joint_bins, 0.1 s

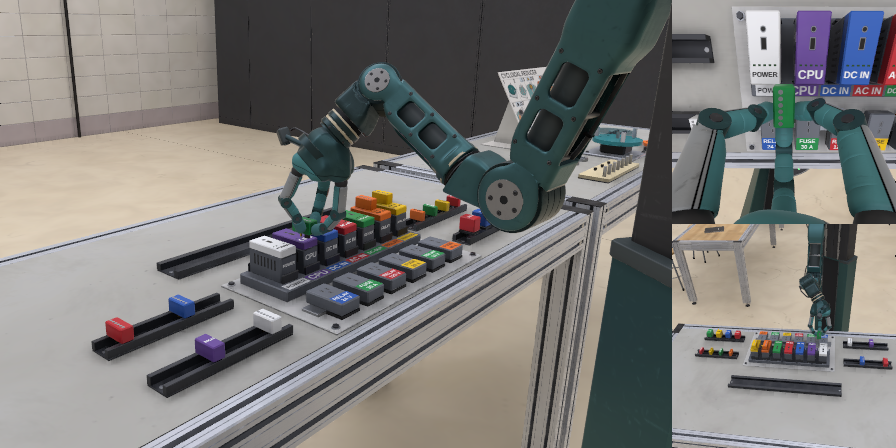R joints -31 14 109 36 -89 123, 420 283 923, 18 13 -98, 9 -99 -11, 13, tips 0 -17 151, 15 9 151, -9 5 149. Torso joints 716. Base. Camera -532 512 1245, 91 -26 -31, -27 -96 2

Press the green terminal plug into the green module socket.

139 134 120 133 125 119 28 128 128 128 128 128 128 128 128 128 128 128 128 128
